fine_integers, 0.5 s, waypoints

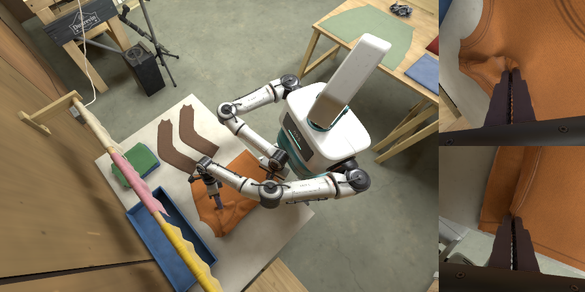R 242 48 30, 0 0 -100, 59 -81 0, 3. L 528 87 33, -2 58 -82, -17 -81 -57, 4. Base. Camera 566 283 1152, -12 -40 -91, -93 37 -4
24217,4825,3024,-29871,-9697,-68,342,52799,8727,3280,-25187,2090,912,357,0,0,0

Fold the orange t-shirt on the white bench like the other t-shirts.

23459,4053,2772,-30800,-6182,11,75,53554,8679,2855,-25173,2107,898,80,1,7,2
